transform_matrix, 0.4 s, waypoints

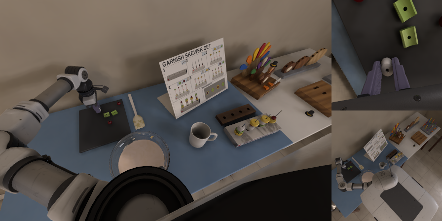R 803 140 33, 0 1 -100, -100 4 0, 20. Base. Head -22 52. Camera 240 -28 606, 57 -23 -79, -38 -93 0
matrix: -0.042 -0.999 -0.004 0.803 -0.999 0.042 0.009 0.140 -0.009 0.005 -1.000 0.033; gripper: 0.020
base: 0.000 0.000 0.000
head: -0.385 0.908

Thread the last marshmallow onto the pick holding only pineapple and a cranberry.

matrix: -0.041 -0.999 -0.003 0.790 -0.999 0.041 0.009 0.120 -0.009 0.004 -1.000 0.081; gripper: 0.018
